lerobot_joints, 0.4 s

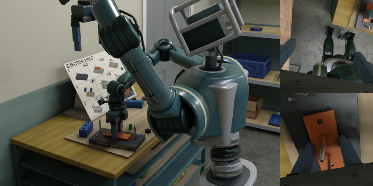R joints 105 15 -118 96 -77 64 -114, 437 -30 44, 1 0 -100, 16 -99 0, 46. L joints -15 147 54 79 145 -115 38, 347 231 496, 0 0 -100, 0 -100 0, 110. Torso joints 411. Base. Camera -332 1073 713, 48 -81 -34, -86 -51 0
{"right_j1.pos": 105.0, "right_j2.pos": 14.7, "right_j3.pos": -118.3, "right_j4.pos": 96.3, "right_j5.pos": -77.2, "right_j6.pos": 64.5, "right_j7.pos": -114.2, "right_grip.pos": 42, "left_j1.pos": -15.3, "left_j2.pos": 146.8, "left_j3.pos": 54.3, "left_j4.pos": 78.7, "left_j5.pos": 144.7, "left_j6.pos": -115.2, "left_j7.pos": 38.3, "left_grip.pos": 100, "t1.pos": 410.8, "forward.pos": 0.0, "left.pos": 0.0, "turn_left.pos": 0.0}

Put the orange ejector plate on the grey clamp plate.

{"right_j1.pos": 104.9, "right_j2.pos": 14.6, "right_j3.pos": -118.4, "right_j4.pos": 96.3, "right_j5.pos": -77.3, "right_j6.pos": 64.4, "right_j7.pos": -114.1, "right_grip.pos": 54, "left_j1.pos": -15.3, "left_j2.pos": 146.9, "left_j3.pos": 54.3, "left_j4.pos": 78.7, "left_j5.pos": 144.7, "left_j6.pos": -115.2, "left_j7.pos": 38.3, "left_grip.pos": 100, "t1.pos": 410.7, "forward.pos": 0.0, "left.pos": -0.1, "turn_left.pos": 0.0}
